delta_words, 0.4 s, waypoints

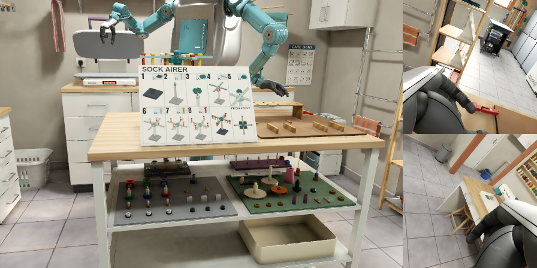R -547 -27 1863, -3 100 -4, -59 -5 -81, 27, tips 15 18 124, 15 76 125, 6 44 75. L 444 227 1616, 46 48 -74, -82 -9 -57, 17, tips 15 -24 124, 15 -70 126, 6 -43 74. Base. Camera 1208, 1 27 96, 100 -2 0

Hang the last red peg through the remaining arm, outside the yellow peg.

R right 0 close 1t500500500m500500500 L right 115 down 60 away 6 tipnear 4 cw 20 tipright 8t500500500i500500500m500500500 B500500500
